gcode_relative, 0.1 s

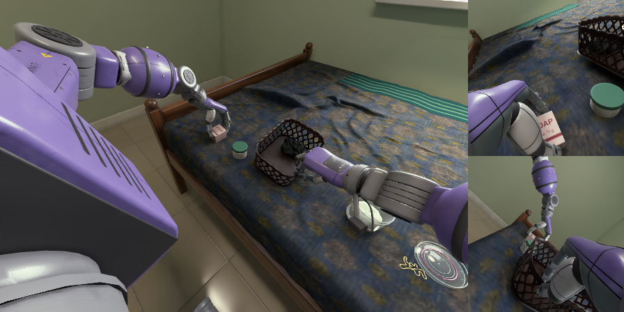R 562 164 74, 21 44 -87, 0 89 45, 0, tips 15 36 125, 21 50 125, 4 51 124, -13 54 121. L 547 496 32, -13 -25 -96, -99 9 11, 48, tips 15 -10 125, 21 -73 125, 4 -74 125, -13 -74 121. Camera 220 59 461, 47 51 -72, 74 -68 0

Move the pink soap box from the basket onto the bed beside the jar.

T2 G91 G1 X0.0 Y0.0 Z0.0 A0.0 B0.0 C0.0 S47.4
T2 M100 (thumb) 0.0 5.1 0.0
T2 M100 (index) 0.0 -2.5 0.0
T2 M100 (middle) 0.0 -1.5 0.0
T2 M100 (ring) 0.0 -1.0 0.0
